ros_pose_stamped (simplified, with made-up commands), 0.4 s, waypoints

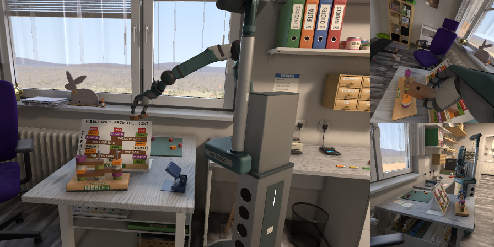R 360 441 1105, -16 34 -92, 90 43 1, 25, tips 16 25 124, 24 64 126, 6 67 125. Base. Camera -703 925 1341, 79 -57 -23, -58 -81 4
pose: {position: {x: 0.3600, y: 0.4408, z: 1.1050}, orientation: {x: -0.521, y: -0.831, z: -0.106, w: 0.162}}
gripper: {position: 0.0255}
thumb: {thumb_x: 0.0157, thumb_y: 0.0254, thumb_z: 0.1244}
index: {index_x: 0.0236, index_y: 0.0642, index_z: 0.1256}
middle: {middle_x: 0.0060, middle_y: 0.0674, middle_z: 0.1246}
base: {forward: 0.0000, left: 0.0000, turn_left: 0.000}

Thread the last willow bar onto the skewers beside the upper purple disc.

pose: {position: {x: 0.2787, y: 0.4990, z: 1.0850}, orientation: {x: -0.439, y: -0.877, z: -0.089, w: 0.175}}
gripper: {position: 0.0112}
thumb: {thumb_x: 0.0177, thumb_y: 0.0422, thumb_z: 0.1204}
index: {index_x: 0.0223, index_y: 0.0543, index_z: 0.1227}
middle: {middle_x: 0.0054, middle_y: 0.0619, middle_z: 0.1227}
